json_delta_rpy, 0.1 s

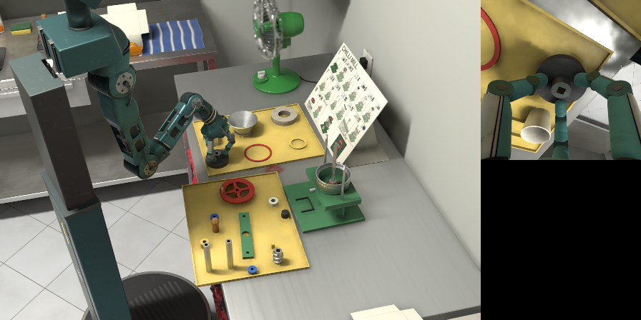R 417 60 45, 0 0 -100, -93 37 0, 44, tips 0 -30 152, 26 15 153, -26 15 153. Base. Camera -313 -1377 1356, 38 66 -64, 85 -53 -4

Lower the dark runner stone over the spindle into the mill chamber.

{"arm": {"grip": 0.23, "thumb": {"thumb_x": 0.0, "thumb_y": 1.3, "thumb_z": 0.0}, "index": {"index_x": -0.5, "index_y": -1.0, "index_z": 0.0}, "middle": {"middle_x": 1.2, "middle_y": -0.6, "middle_z": 0.0}}}
